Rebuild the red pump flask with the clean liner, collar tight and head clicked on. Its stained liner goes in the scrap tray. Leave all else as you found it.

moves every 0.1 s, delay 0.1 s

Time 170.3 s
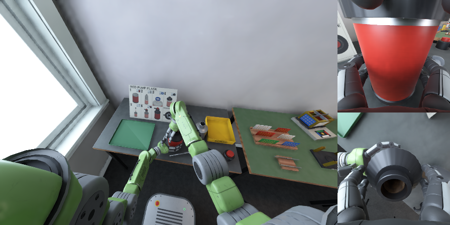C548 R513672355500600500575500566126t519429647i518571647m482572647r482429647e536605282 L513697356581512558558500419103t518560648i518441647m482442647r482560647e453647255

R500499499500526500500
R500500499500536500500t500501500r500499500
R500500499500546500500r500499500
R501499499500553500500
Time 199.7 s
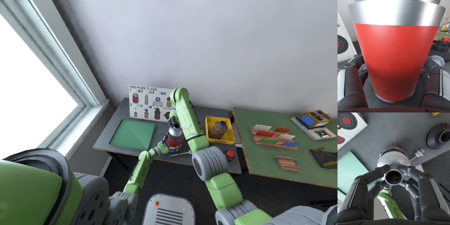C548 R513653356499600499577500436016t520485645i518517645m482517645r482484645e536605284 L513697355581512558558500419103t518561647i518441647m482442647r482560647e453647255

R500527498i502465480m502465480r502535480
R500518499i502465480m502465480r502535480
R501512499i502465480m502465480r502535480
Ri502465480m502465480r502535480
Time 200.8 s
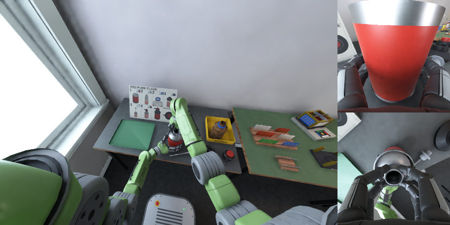C548 R513667356499600499577500436020t520483646i518519646m482519646r482482646e536612283 L513697356581512558558500419103t518561647i518441647m482442647r482560647e453647255

Rt500499500i500501500m500501500r500499500
Rt500498500i500501500m500501500r500499500
Rt499494500i500505500m500505500r500495500
Rt499486500i500513500m500513500r500487500
Rt498480500i500520500m500519500r500479500
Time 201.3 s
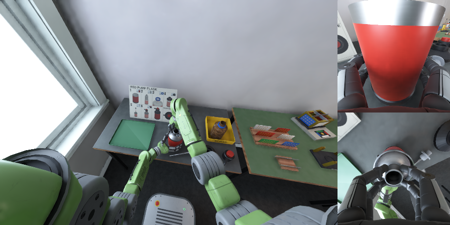C548 R513667356499600499577500437025t520480646i518521646m482521646r482480646e536612283 L513697356581512558558500419103t518561647i518441647m482442647r482560647e453647255

R500496499i500516500r500483500
R501491499t499491500i500509500m500509500r500490500
R504480500t500497501
R510471501i500501501m500501501
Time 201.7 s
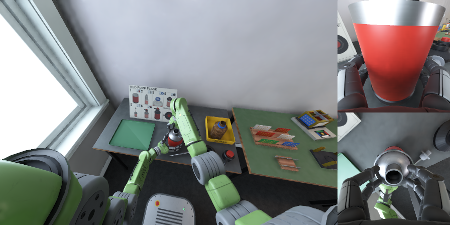C548 R513666356499600499577500436061t518461646i518539646m482538646r482461646e536612283 L513697356581512558558500419103t518561647i518441647m482442647r482560647e453647255

R523471504
R537477506
R548484509
R553489510
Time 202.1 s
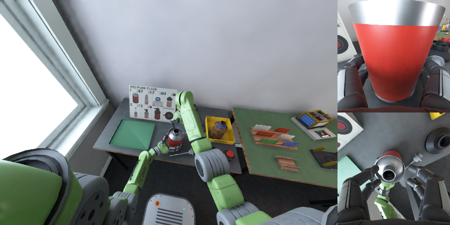C548 R522656358499600499577501437064t518460647i518540647m482539647r482461646e540607284 L513697356581512558558500419103t518561647i518441647m482442647r482560647e453647255

R555494510500500499500
R555497510
R555499510
R555501511
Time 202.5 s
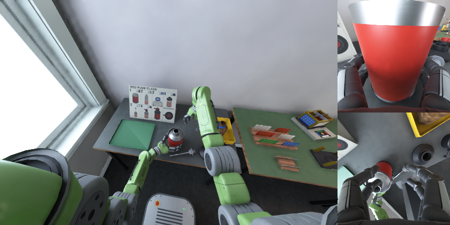C548 R544653362499600499577500436063t518460647i518540647m482539647r482461646e548604286 L513697356581512558558500419103t518561647i518441647m482442647r482560647e453647255

R554502511
R554503510
R555504510
R554505510
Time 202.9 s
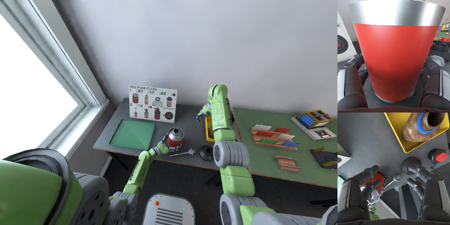C548 R566654366499600499577500437063t518460647i518540647m482539647r482461646e557601291 L513697355581512558558500419103t518561647i518441647m482442647r482560647e453647255

R554506511
R552507510
R548507509
R540507507
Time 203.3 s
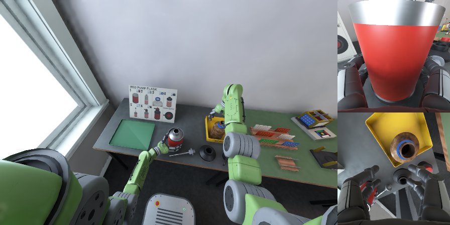C548 R588657371499600499577500437063t518460647i518540647m482539647r482461646e568598297 L513697355581512558558500419103t518561647i518441647m482442647r482560647e453647255

R527507505502500499500
R516506502
R506503500
hold
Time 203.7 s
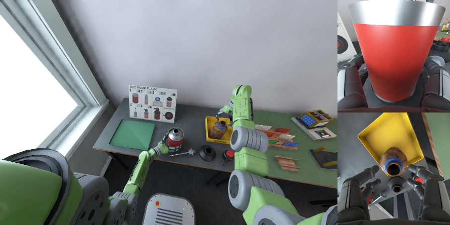C548 R601660373499600500577500436063t518460647i518540647m482539647r482461646e574596301 L513697355581512558558500419103t518561648i518441647m482442647r482560647e453647255

hold
R499499499
Lt500460498m499560488
R498504499
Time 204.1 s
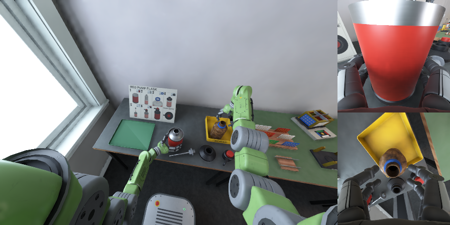C548 R602660373500600500577500436063t518460647i518540647m482539647r482461646e574596301 L513697355581512558558500419103t518561647i518441647m482442647r482560647e453647255

R497511499
R497521499
R498526499
R498524499
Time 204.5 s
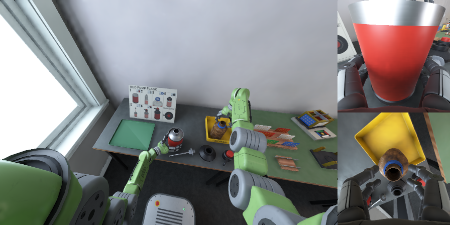C548 R601666374500600500577500436063t518460647i518540647m482539647r482461646e574598301 L513697355581512558558500419103t518560648i518441647m482442647r482560647e453647255

R499517498
R499508498
hold
hold
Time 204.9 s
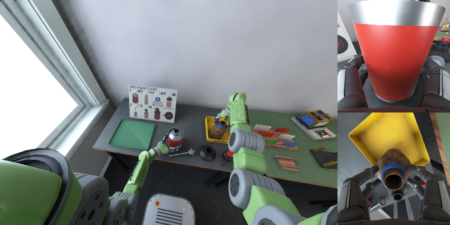C548 R601673374500600500577500436063t518460647i518540647m482539647r482461646e574601301 L513697355581512558558500419103t518560648i518441647m482441647r482560647e453647255

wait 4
R499498499
hold
hold
hold
Rt500506500i500494500m500494500r500506501
Rt500511500i500489500m500489500r500511501
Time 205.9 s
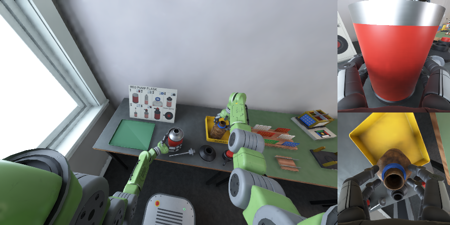C548 R601673374500600500577500436063t518460647i518540647m482539647r482461646e574601301 L513697355581512558558500419103t518560648i518441647m482441647r482560647e453647255

Rt500512500i500488500m500488500r500512500
Rt500511500i500488500m500489500r500511500
Rt500510497i500486496m500486496r500514496
Rt500522492i500469488m500467487r500532488
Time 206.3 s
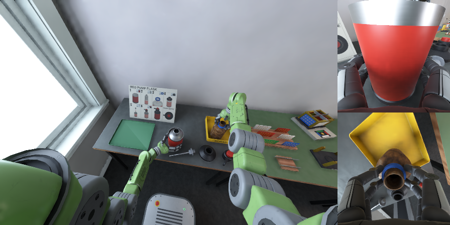C548 R601673374500600500577500436041t518472647i518529647m482529647r482471647e574601301 L513697355581512558558500419103t518560648i518441647m482441647r482560647e453647255

Rt500533484i500454475m500453474r500546475
Rt500531486i500458478m500456477r500543478
R499496498t499529487i500459480m500458479r500541479
R499491498t499528488i500461481m500460481r500539481
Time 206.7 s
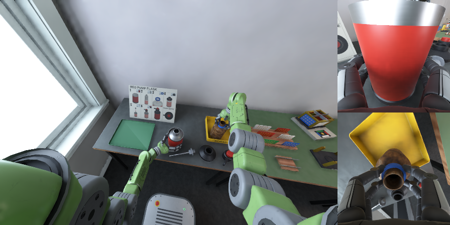C548 R601672374500600500577500436035t520475646i518526646m482526646r482475646e574601301 L513697355581512558558500419103t518560648i518441647m482442647r482560647e453647255

R499483499t498527488m500461481
R499474499r500538481
R496471498t498527489i500462482m500462482r500538482
R491474497
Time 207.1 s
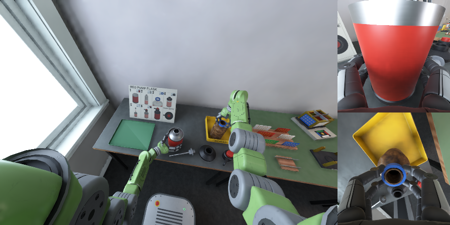C548 R601665374500600501577500436035t520475646i518526646m482526646r482474646e573598300 L513697355581512558558500419103t518560648i518441647m482441647r482560647e453647255

R481481495
R469485492
R457489489
R450491488
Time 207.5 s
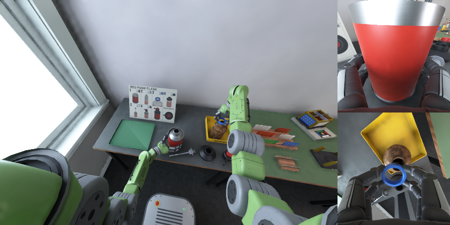C548 R593658372500600501577501436035t520475646i518526646m482526646r482474646e570599298 L513697355581512558558500419103t518560648i518441647m482441647r482560647e453647255

R446493488
R445495488
R446497488
R446498488
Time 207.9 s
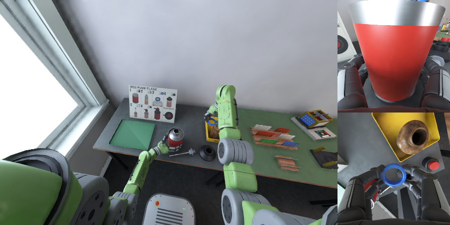C548 R573655368500600501577500436035t520475646i518526646m482526646r482474646e560603292 L513697355581512558558500419103t518560648i518441647m482442647r482560647e453647255

R445498488
R446498487
R446499487
R446500488
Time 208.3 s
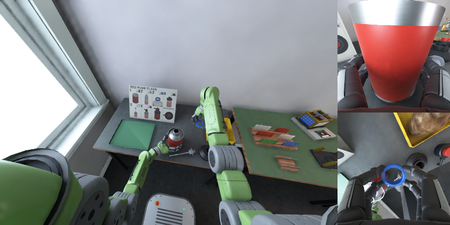C548 R551655364500600501577500436035t520475646i518526646m482526646r482474646e550605287 L513697355581512558558500419103t518560648i518441647m482442647r482560647e453647255

R446501488
R446502488
R451503488t498526489i501462482m501462482r501537482
R456503489i501462482m501462482r501537482
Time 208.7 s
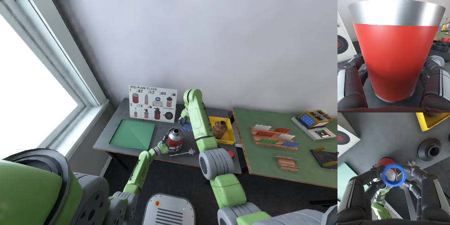C548 R529655359500600500577500436035t520475646i518526646m482526646r482474646e542607284 L513697356581512558558500419103t518560648i518441647m482442647r482560647e453647255

R466503492i501462482m501462482r501538482
R478504494t499527489i501462482m501461482r501538482
R489504496i501462481m501461481r501538481
Ri501462481m501461481r501538481
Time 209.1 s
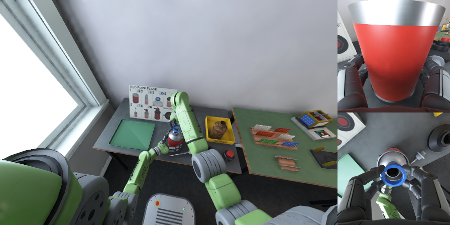C548 R514657356500600500577500436035t519475646i518526646m482526646r482474646e536609283 L513697356581512558558500419103t518560648i518441647m482442647r482560647e453647255

R500500499i501462481m501461481r501538481
R501499499500501500500i502462482m502461482r502538482
Ri502462482m502461482r502538482
Ri502462482m502461482r502538482
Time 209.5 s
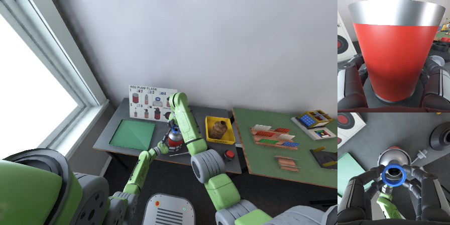C548 R513658356500600500577500436035t520475646i518526646m482526646r482474646e535609283 L513697356581512558558500419103t518560648i518441647m482441647r482560647e453647255

R500501499i502462482m502461482r502538482
R501505499i502462482m502461482r502538482
R501509499i502462482m502461482r502538482
R501511499500500499500i502462482m502462482r502538482
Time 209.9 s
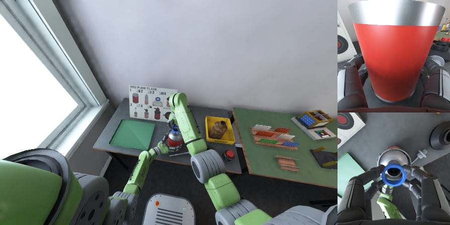C548 R513659356500600500577500436035t520475646i518526646m482526646r482475646e535610283 L513697356581512558558500419103t518560648i518441647m482441647r482560647e453647255

R501512499i502462482m502462482r502538482
R501510499i502462482m502462482r502538482
R501506499i502462482m502462482r502538482
Ri502462482m502462482r502538482
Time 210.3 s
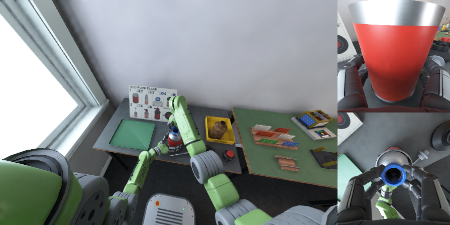C548 R513663356501600500577499436035t520475646i518526646m482526646r482474646e535612283 L513697356581512558558500419103t518560648i518441647m482442647r482560647e453647255

R500500499i502462482m502462482r502538482
Ri502462482m502461482r502538482
Ri502462482m502461482r502538482
R501501499i502462482m502461481r502538481
R501505499i502462482m502461481r502538481
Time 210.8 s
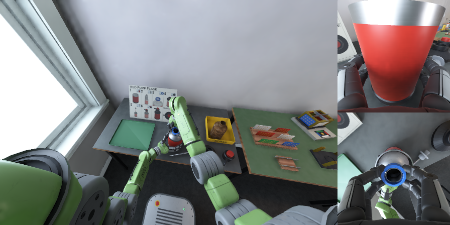C548 R513664356501600500577499436035t520475646i518526646m482526646r482474646e535612283 L513697356581512558558500419103t518560648i518441647m482441647r482560647e453647255

R501509499i502462482m502461481r502538481
R500512499i503462482m503461482r503538482
R500512499i503462481m503461481r503538481
R500510499i503462482m503461481r503538481
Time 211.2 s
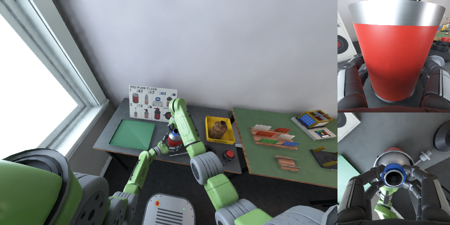C548 R513668356501600500577499436035t520475646i518526646m482526646r482474646e536614283 L513697356581512558558500419103t518560648i518441647m482442647r482560647e453647255

R500506499i503462482m503461481r503538481
Rt498527488i503462482m503461481r503538481
Ri503462481m503461481r503538481
Ri503462481m503461481r503538481
Ri503461481m503460481r503539481
Rt499515495i502479493m502478493r502521493
Rt501500500i500499500m500499500r500501500
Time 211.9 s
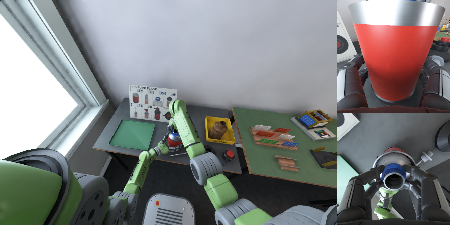C548 R513671356501600500577499436035t519475646i518526646m482526646r482475646e536615283 L513697356581512558558500419103t518560648i518441647m482442647r482560647e453647255

R501501499500499500500t500499500i500501500m500501500r500499500
Rt500498500i500501500m500501500r500499500
Ri500501500m500501500r500499500
R500500499t500498500i500502500m500502500r500499500
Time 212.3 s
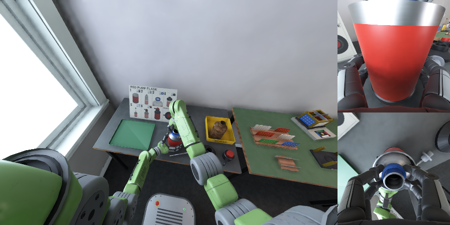C548 R513671356501600500577499436040t520472646i518528646m482528646r482472646e536615283 L513697356581512558558500419103t518560648i518441647m482442647r482560647e453647255

Rt499491500i500509500m500509500r500491500
Rt499484500i500517500m500516500r500483500
R500498499t499481500i500520500m500519500r500480500
R500495499500501500500t500482500i500519500m500519500r500481500
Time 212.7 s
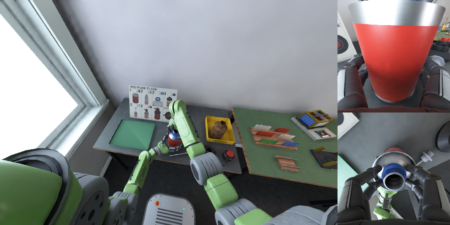C548 R513671356501600500577499436056t519464646i518536646m482536646r482465646e536615283 L513697356581512558558500419103t518560648i518441647m482442647r482560647e453647255

R501484499t500480500i500517500m500518500r500482500
R502468498t500480500i500517500m500518500r500479500
R510460496t500484501i500518500m500518500r500481500
R521466492
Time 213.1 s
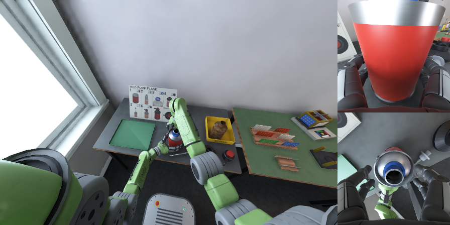C548 R513665356501600500577499436102t519440646i518558647m482558647r482441647e536613283 L513697355581512558558500419103t518560648i518441647m482442647r482560647e453647255

R535480487t500493500e516490487 Le500500502
R547491482
R554500480t500499500
R557508480
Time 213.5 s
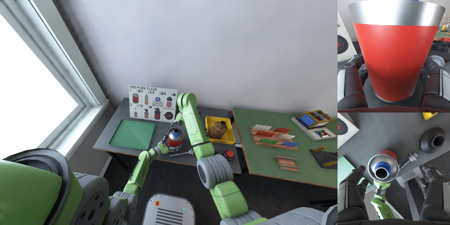C548 R529655351501600500577500436126t519428647i518571646m482571646r482429646e544609275 L513697356581512558558500419103t518560648i518441647m482441647r482560647e453647255

R556515480t500501500
R553520481500500500500
R551524481
R549528482
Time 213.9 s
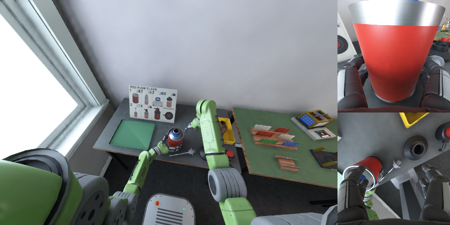C548 R551662343500600501577501436126t519429647i518571646m482571646r482429647e551614266 L513697356581512558558500419103t518560648i518441647m482441647r482560647e453647255

R545534483
R540539485
R533542488
R524543491500500500500
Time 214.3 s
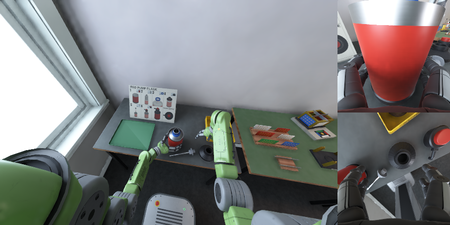C548 R567674337500600500577500436126t519429647i518571646m482571646r482429647e554619262 L513697356581512558558500419103t518560648i518441647m482441647r482560647e453647255

R514536494
R506525497
R501514498
hold
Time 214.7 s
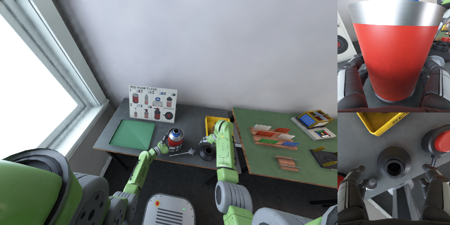C548 R574689335499600500577500436126t519429647i518571646m482571646r482429647e556625260 L513697356581512558558500419103t518560648i518441647m482441647r482560647e453647255

hold
R500499499
hold
hold
R499504499
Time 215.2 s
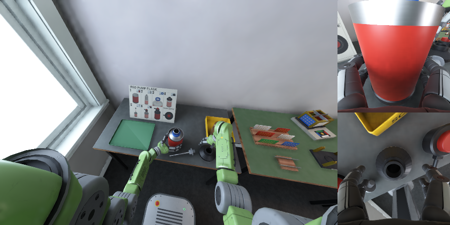C548 R574690335500600500577500436126t519429647i518571646m482571646r482429647e556625260 L513697356581512558558500419103t518560648i518441647m482441647r482560647e453647255

R499509499
R499519499
R499526500500500499500
R499530499
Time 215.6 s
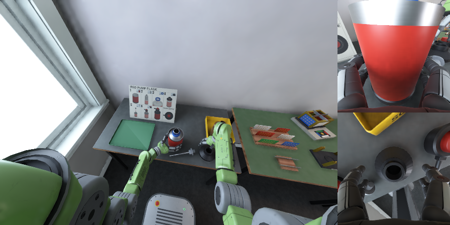C548 R574694335500600500577500436126t519429647i518571646m482571646r482429647e556627260 L513697356581512558558500419103t518560648i518441647m482441647r482560647e453647255

R499529499
R499522499
R499514499
R500506499
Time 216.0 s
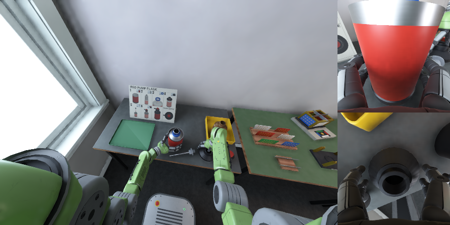C548 R573706335500600499577499436126t519429647i518571646m482571646r482429647e556630261 L513697356581512558558500419103t518560648i518441647m482441647r482560647e453647255

R500502499
hold
hold
Rt500503500i500497500m500497500r500503500
Rt500508500i500491500m500491500r500509500
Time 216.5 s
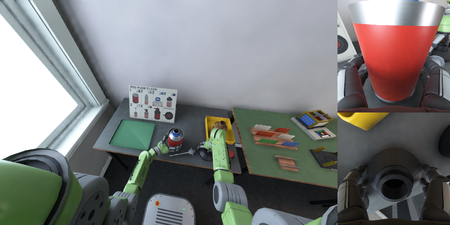C548 R573708335500600500577500436126t519429647i518571646m482571646r482429647e556630261 L513697356581512558558500419103t518560648i518441647m482441647r482560647e453647255

Rt500512500i500488500m500488500r500512500
Rt500510500i500488500m500489500r500512500
Rt500506502i500491502m500490502r500509502
Rt500519504i500467503m500465503r500532503
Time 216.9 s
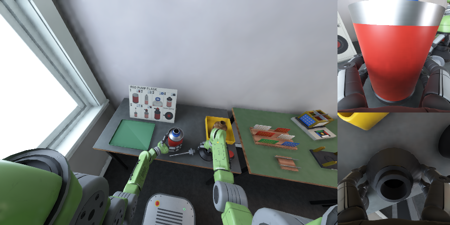C548 R573708335500600500577500436111t519436646i518563646m482564646r482437646e556630261 L513697356581512558558500419103t518560648i518441647m482441647r482560647e453647255

Rt500536502i500444496m500443496r500555496
Rt500542500i500438492m500437492r500563492
R500498499i500440491
R500493499t499542499r500563491
R500486499500499500500
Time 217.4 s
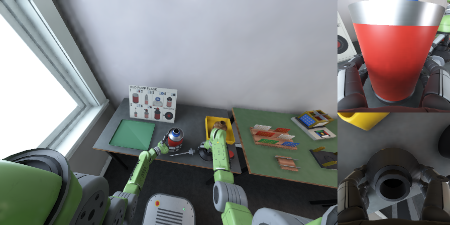C548 R573708335501600500577500436107t520437648i518560647m482561647r482437647e556630261 L513697356581512558558500419103t518560648i518441647m482441647r482560647e453647255

R499473500500493500500
R498461500500486500500
R495449502500480500500
R491445502499476500500
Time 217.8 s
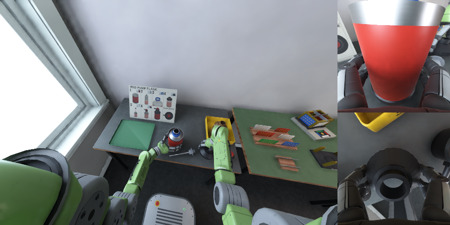C548 R573698335501600500582500443107t520437648i518560647m482561647r482437647e555628260 L513697356581512558558500419103t518560648i518441647m482441647r482560647e453647255

R485443504499474500500
R479445506499474500500
R472448509499474500500e495472510 Le500500499
R467453511499474501500e493473512
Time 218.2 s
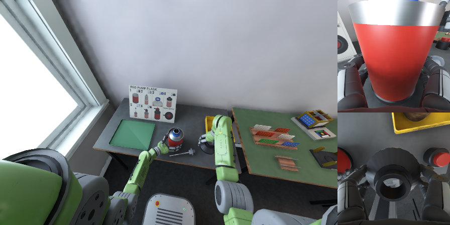C548 R568676337501600500597499474107t520437648i518560647m482561647r482437647e554620261 L513697356581512558558500419103t518560648i518441647m482441647r482560647e453647255

R460459513500474501500e491475515 Le500499502
R455466514500474500500e489482517
R450475515500474500500
R448480517500475500500
